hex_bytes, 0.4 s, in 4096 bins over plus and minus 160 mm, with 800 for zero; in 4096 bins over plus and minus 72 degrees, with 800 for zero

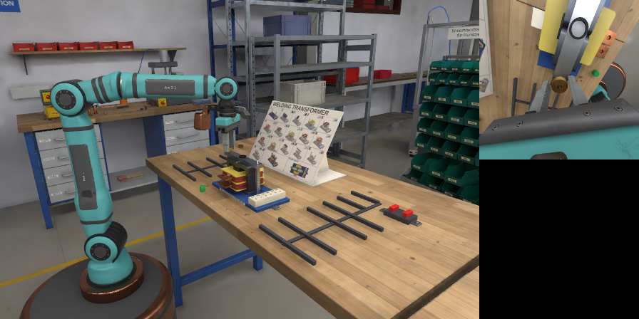R -50 350 1222, 0 100 0, -44 0 -90, 36. Base. Camera 495, -1 31 95, 100 3 0

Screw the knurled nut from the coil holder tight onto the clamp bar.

7F77FF80B8037FE7F7FF7800800800
